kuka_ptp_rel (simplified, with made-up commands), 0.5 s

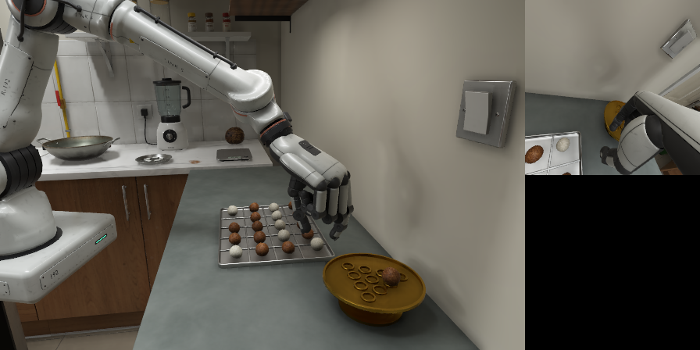R joints -6 22 99 -44 34 46, 737 33 104, 2 0 -100, 93 -36 2, 21, tips 21 37 176, 21 97 178, 8 61 105, -14 57 94, -30 56 84. Torso joints 533. Base. Camera 727 -586 397, -16 94 -29, 99 16 -2

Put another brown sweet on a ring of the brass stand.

PTP_REL {A1 -8.12, A2 -4.98, A3 11.29, A4 -13.05, A5 2.45, A6 22.10}
GRIP(21.2)
